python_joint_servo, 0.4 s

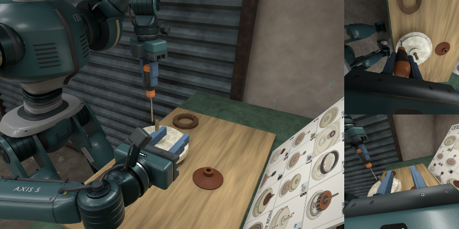R joints 55 39 -56 72 -29 65 -88, 541 -91 1022, -1 100 0, 100 1 0, 44. L joints 142 25 -128 120 -52 63 143, 350 98 1045, 2 0 -100, 96 -29 1, 29. Torso joints 383. Base. Camera 760 -464 1318, -44 75 -49, 86 51 0
right.servo_j([0.965, 0.676, -0.971, 1.263, -0.510, 1.140, -1.541])
right.gripper.move(0.044)
left.servo_j([2.482, 0.445, -2.229, 2.101, -0.906, 1.097, 2.490])
left.gripper.move(0.029)
torso.move(0.383)
base.move(0.000, 0.000, 0.000)

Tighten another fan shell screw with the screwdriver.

left.servo_j([2.496, 0.432, -2.248, 2.104, -0.894, 1.078, 2.594])
left.gripper.move(0.000)
